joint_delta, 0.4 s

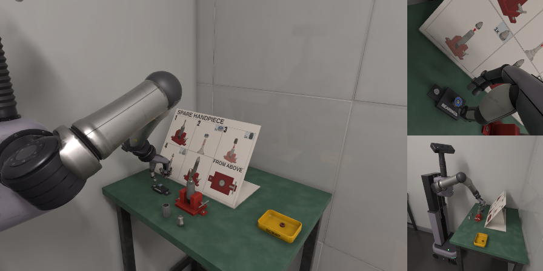R joints 117 5 48 107 66 58 -61, 480 53 56, 0 0 -100, 99 -13 0, 28, tips 13 19 105, 19 59 106, 6 59 105, -8 34 55. Torso joints 788. Camera -43 -605 509, 72 61 -32, 65 -76 1

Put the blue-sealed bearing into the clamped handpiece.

R487494493495486498513501t500500500i500500500m500500500r500500500
